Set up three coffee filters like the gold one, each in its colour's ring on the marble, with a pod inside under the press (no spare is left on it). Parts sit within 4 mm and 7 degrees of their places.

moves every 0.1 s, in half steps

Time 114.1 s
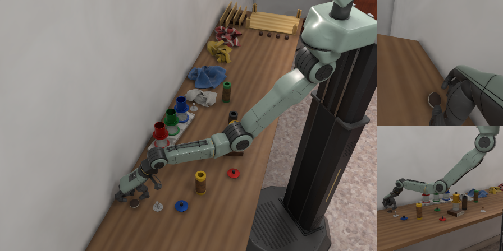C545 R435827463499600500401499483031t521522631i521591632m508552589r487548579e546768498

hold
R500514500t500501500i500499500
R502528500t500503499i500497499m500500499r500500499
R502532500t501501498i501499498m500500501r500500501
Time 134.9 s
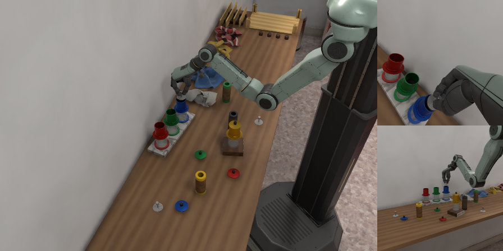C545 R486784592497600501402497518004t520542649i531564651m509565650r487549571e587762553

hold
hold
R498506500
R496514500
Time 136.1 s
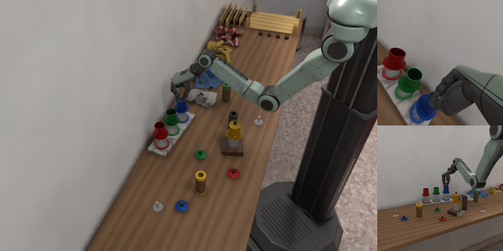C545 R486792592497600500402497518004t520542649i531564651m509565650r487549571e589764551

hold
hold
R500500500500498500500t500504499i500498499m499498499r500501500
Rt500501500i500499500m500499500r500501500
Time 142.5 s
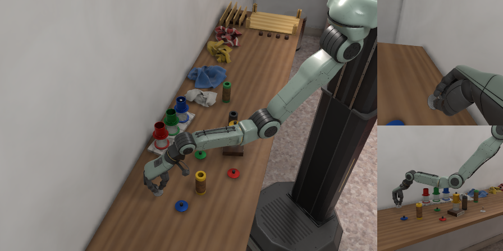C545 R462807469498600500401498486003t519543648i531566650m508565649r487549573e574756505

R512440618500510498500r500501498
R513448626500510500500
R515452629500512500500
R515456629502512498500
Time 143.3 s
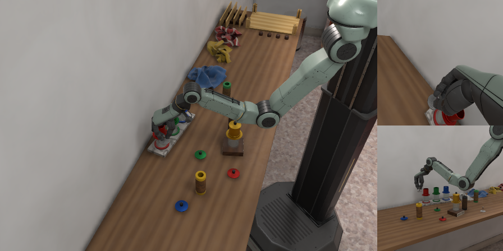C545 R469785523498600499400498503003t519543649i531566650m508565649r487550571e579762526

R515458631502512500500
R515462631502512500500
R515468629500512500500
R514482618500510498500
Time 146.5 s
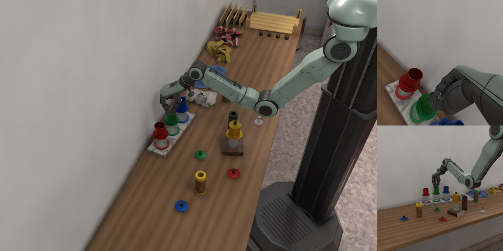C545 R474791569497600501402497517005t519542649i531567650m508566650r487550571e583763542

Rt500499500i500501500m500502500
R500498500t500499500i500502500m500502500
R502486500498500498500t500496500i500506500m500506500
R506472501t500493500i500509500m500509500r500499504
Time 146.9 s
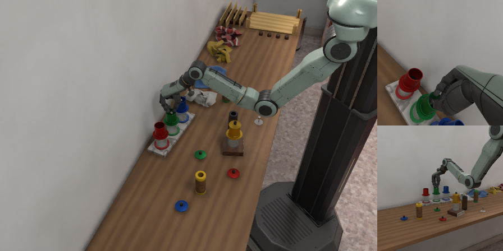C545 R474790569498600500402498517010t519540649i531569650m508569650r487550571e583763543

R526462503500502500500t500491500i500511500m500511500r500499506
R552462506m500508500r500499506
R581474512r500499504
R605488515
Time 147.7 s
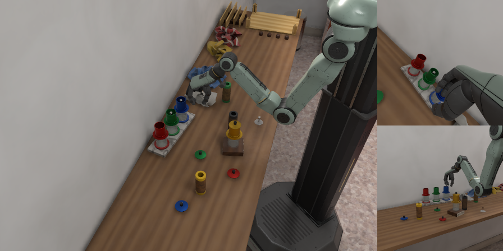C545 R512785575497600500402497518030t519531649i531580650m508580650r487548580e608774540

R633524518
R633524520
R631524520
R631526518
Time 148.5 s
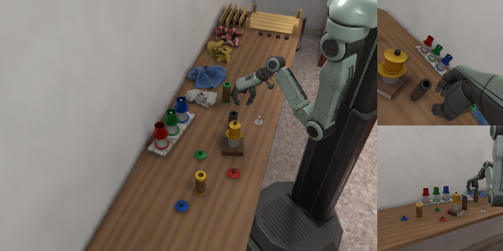C545 R566795582498600500402498517030t519531649i531580650m508580650r487548580e639779518

R597544516
R589558515
R573570511
R548568506500500496500
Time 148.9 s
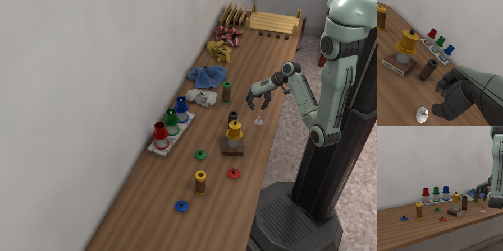C545 R585807585498600500402498517030t519531649i531580650m508580650r487548580e640777507

R524558503
R510540501
R502524500
R500510500
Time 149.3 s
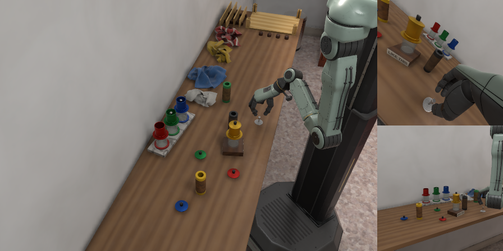C545 R588816586499600500402499517030t519531649i531580650m508580650r487548580e640777504

R500504500
hold
hold
hold
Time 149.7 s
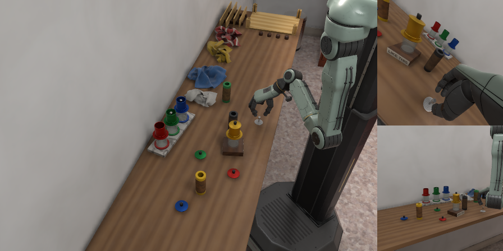C545 R588817586500600500402500517030t519531649i531580650m508580650r487548580e640777504

R500508500t500504500i500497500m500498500
R500518500t500507500i500494500m500495500
R500524500i500494500
R500526500500502498500t500506500i500494500m501495500
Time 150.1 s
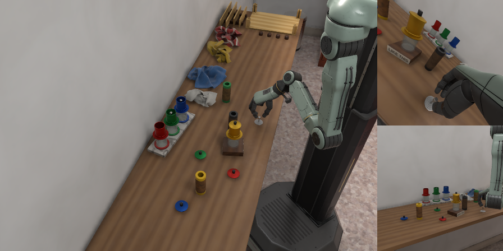C545 R588820586500600500402500517020t519537649i531575650m508576650r487548580e641776504

R500524500t500506500i500494500m501495500
R500518500500500500500t500506500i500494500m500495500
R500512500t500506500i500494500m500495500
R500508500t500506500i500494500m500495500
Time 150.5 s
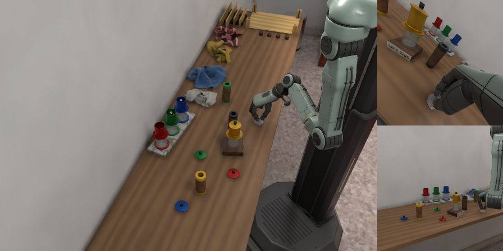C545 R588824586500600500402500518007t519543649i531568651m508570650r487548580e641776503

Rt500500499i500499499m500495500
Rt500504498i499497499m500499499
Rt501507497m500499498r500500497
Rt501507498m500500499r500500496
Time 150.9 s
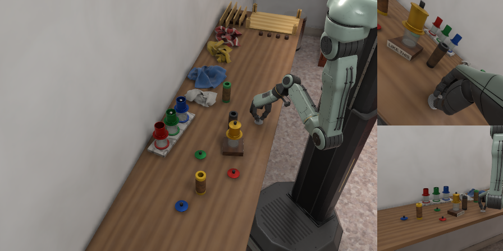C545 R588825586500600500402500518004t519545649i531566650m508568650r487548579e641776503

hold
Rr500500497
R500498500t500504499r500501497
R500486500
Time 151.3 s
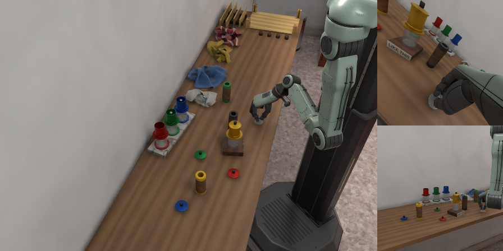C545 R588825586500600500402500518004t519545648i531567651m508569650r487549574e641776503

R498468500
R496448500t501504499
R490432497
R477414493
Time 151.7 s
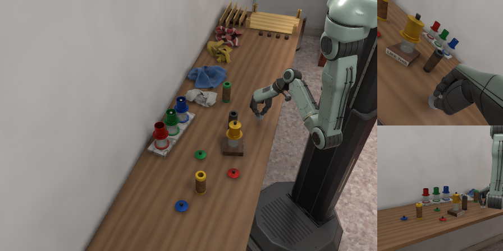C545 R587816586500600500402500518004t519545648i531567651m508569650r487549573e641777505

R457404487t501505499m500498499
R436408480i499497499r500500499
R418420474498500502500m499497499
R411438473r500501499
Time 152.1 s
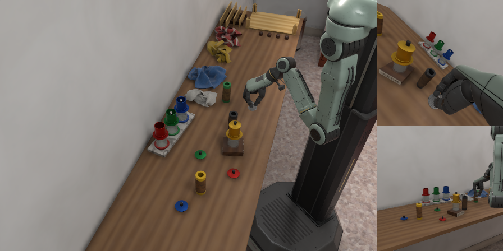C545 R574794581500600500402500518003t519545649i531567651m508569650r487549572e641778515

R409456473r500501499
R405466471
R401474468
R395478467
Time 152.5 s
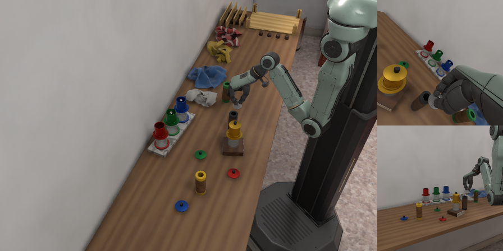C545 R553786575501600500402501518003t519545649i531567651m508568650r487550572e634779526

R387478466500498504500
R379478464
R374476463
R372476461
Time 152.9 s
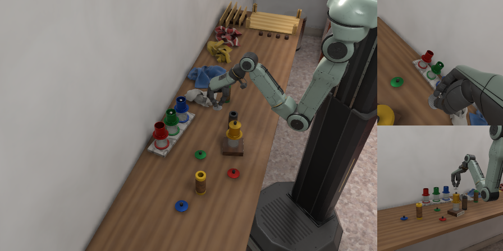C545 R531782568500600500402500518003t519545649i531567651m508568650r487550572e617777534

R374476461
R374476463
R374476463
R374476463502500504500
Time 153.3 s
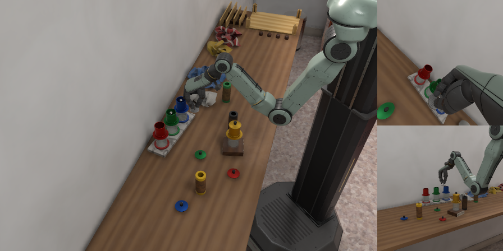C545 R500775558500600500402500518003t519545649i531567651m508568650r487550572e596770537

R372482463
R374490463
R381506464
R395522469
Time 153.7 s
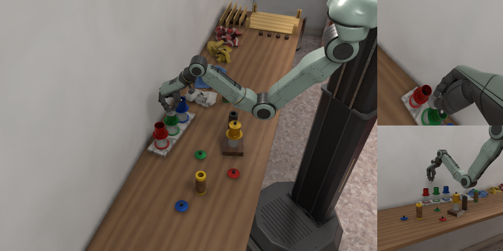C545 R473773549499600500402499518003t519545649i531567651m508568650r487550572e576760536

R426538479i500496498m500499499
R461550491
R484544498
R496530503
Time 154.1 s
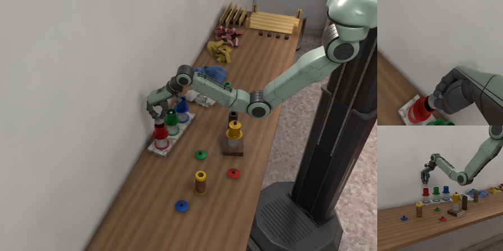C545 R462781546499600500402499518003t519545649i531566650m508569649r487550572e572756534

R502518504t500504499
R502510502500500502500i499498500
Rt501503499r500499501
hold
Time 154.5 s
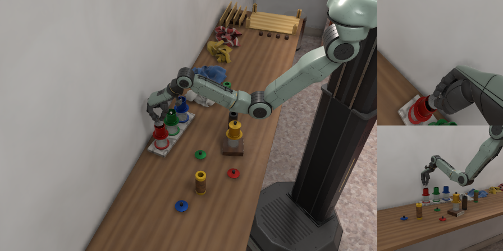C545 R461784546498600500402498518003t519545649i531566650m508569649r487550572e573757534

Ri499497499
hold
hold
R502506500
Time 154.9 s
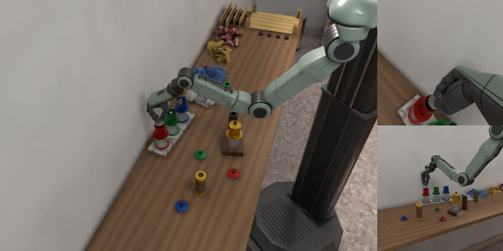C545 R461784546498600500402498518003t519545649i531566650m508569649r487549572e573757534

R504514498
R504520498
R500522498502500502500
R500520500
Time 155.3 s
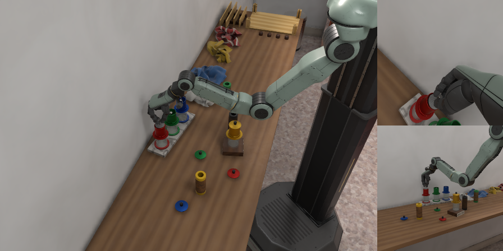C545 R462788546497600501402497518003t519545649i531566650m508569649r487549572e575759534

R500520500
R500516500
R500510500
hold
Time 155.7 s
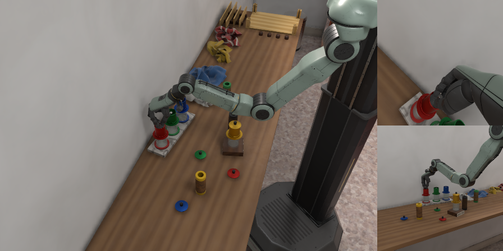C545 R462792546497600501402497518003t519545649i531566650m508569649r487549572e576760533

hold
hold
Rt500502500i500499500m500499500
Rt500501500i500499500m500499500
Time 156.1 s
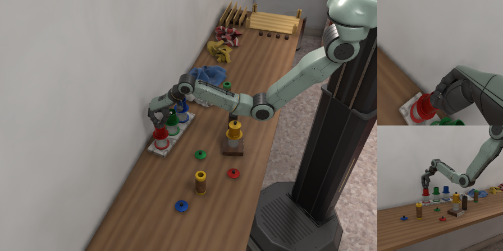C545 R462791546497600501402497518003t519545649i531566650m508569649r487549572e576760533

R500500498498500498500t500499500i500501500m500501500
hold
Rt500499500i500502500m500502500
R502498500t500498500m500502500
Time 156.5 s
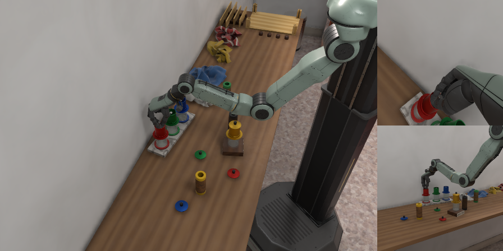C545 R462792546498600500402498518006t519544649i531567650m508570650r487549572e575759533

R502486498t500495500i500506500m500506500
R503474492t501492500i500510500m500508500r500499503
R508474469t501490500i500512500m500511501r500499505
R517484440m500507501r500499505
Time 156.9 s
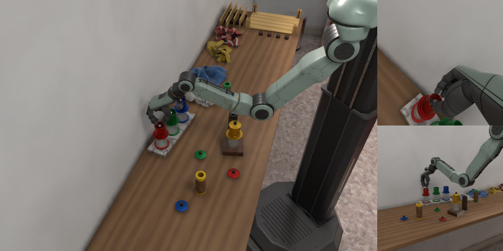C545 R463787543498600500402498518023t519536649i531577650m508579650r487548575e575759532

R525500412m501502500r500500504
R529512395500500498500
R532522383
R535530377m500499500
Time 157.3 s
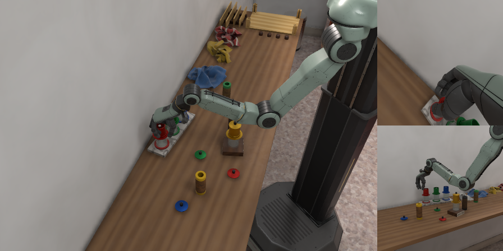C545 R468788524498600500402498518030t519532649i531581650m508582650r487548579e581763523

R535534375
R535534375
R535534375
R533536375
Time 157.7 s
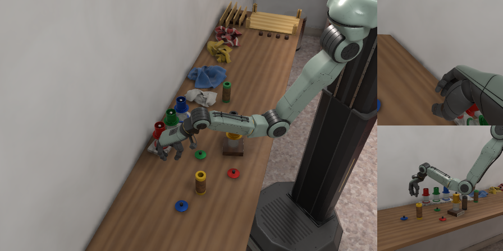C545 R477797494498600500402498518030t519532649i531581650m508581650r487548579e587766513

R533540377500500498500
R534544381
R531548393
R527552411498500500500
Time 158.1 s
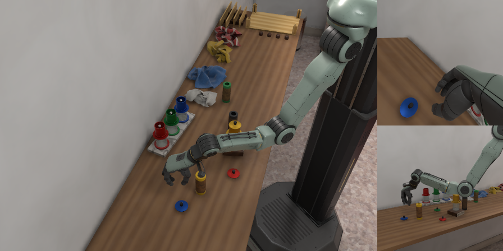C545 R484806468499600501402499518030t519532649i531581650m508581650r487548579e591766503

R518552436
R510548463
R504536484
R500524496498500498500
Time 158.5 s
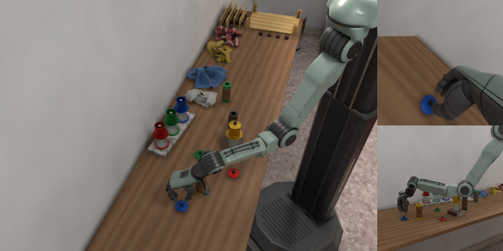C545 R487817458499600501402499518030t519532649i531581650m508581650r487548579e592766500

R500512500
hold
hold
hold
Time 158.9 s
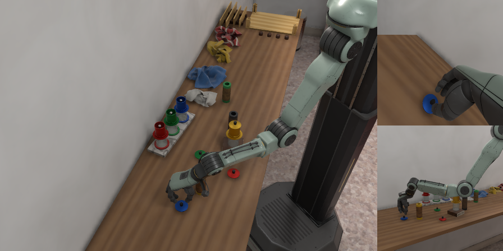C545 R487818458500600500402500518030t519532649i531581650m508581650r487548579e592766500

hold
R500510500t500504500i500495500m500496500
R500520500t500506500i500493500m500495500
R500526500i500493500m500495500
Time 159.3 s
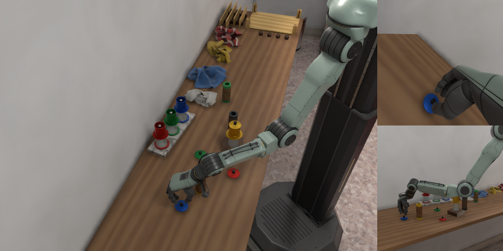C545 R487820458500600500402500518023t519535649i531577651m508577650r487548579e592766500

R500526500t500505500i500493500m500495500
R500522500t500505500i500493500m500495500
R500518500t500505500i500493499m500494500
R500512500t500505500i500492499m500494500
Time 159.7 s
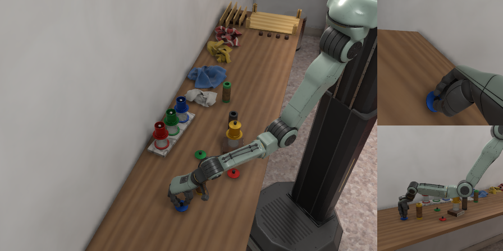C545 R487825458500600500402500518009t520541649i531568650m508571650r487548579e592766500

R500508500t500505500m500494500
Rt500503499i499499500m500499499
Rt501507497i499499499m499498498r500500499
Rt501511496i498498498m499497497r500500496
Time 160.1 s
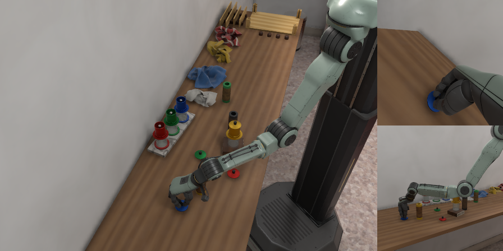C545 R487826458500600500402500518006t520542649i531565650m508569650r487548579e592766500

Ri499496498m500495498
Rm500495498r500500496
Rr500500497
R500498500r500500497
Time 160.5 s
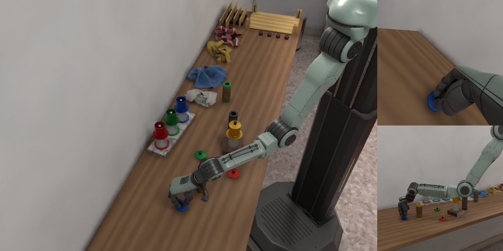C545 R487826458500600500402500518004t520544648i531565650m508569650r487549574e592766500

R500486500r500501497
R500470504
R500454518r500501497
R502442536
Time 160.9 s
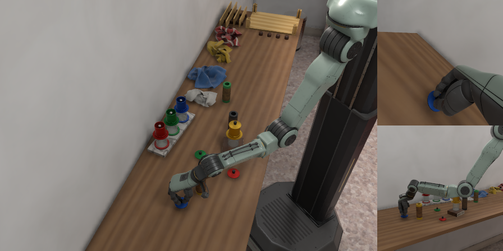C545 R487820459500600500402500518004t520544648i531565650m508569650r487550571e592766501

R500440564500500500500r500501497
R500442589
R499448607
R499454613500500500500r500501499
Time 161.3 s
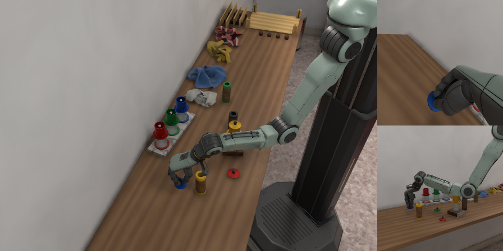C545 R487808478499600500402500518004t520544648i531565650m508569650r487551568e595769509

R500462615
R500464615502500500500
R500466617
R498466617
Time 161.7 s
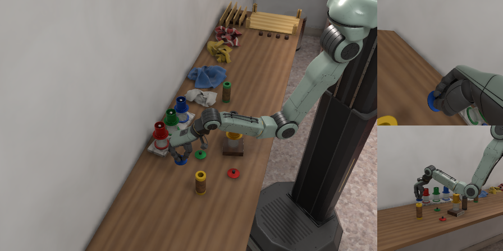C545 R487799503499600500402499518004t520544648i531565650m508569650r487551567e597771518

R498466617
R500466617
R500466617
R500464617502500502500
